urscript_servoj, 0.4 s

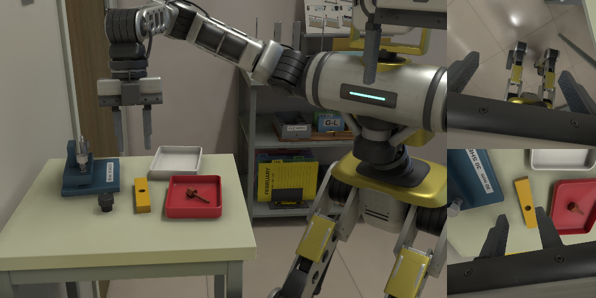R joints 132 52 -123 91 -62 83 -20, 480 -283 95, 11 13 -99, -78 63 0, 38. L joints 154 31 -119 88 -39 103 -132, 369 164 263, 0 0 -100, 0 -100 0, 110. Torso joints 225. Base. Camera 997 357 418, -71 -59 -38, -64 77 0
servoj([2.3036, 0.9069, -2.1458, 1.5814, -1.0893, 1.4421, -0.3439]) # right
rq_move(167) # right
servoj([2.6903, 0.5436, -2.0816, 1.5281, -0.6748, 1.7975, -2.3040]) # left
rq_move(0) # left
set_torso([0.225])
set_base([0.000, 0.000, 0.0000])

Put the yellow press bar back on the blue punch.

servoj([2.2178, 0.8011, -2.1876, 1.5807, -1.1382, 1.4552, -0.2783]) # right
servoj([2.6904, 0.5447, -2.0816, 1.5292, -0.6745, 1.7970, -2.3035]) # left
set_base([0.000, 0.000, -0.0001])
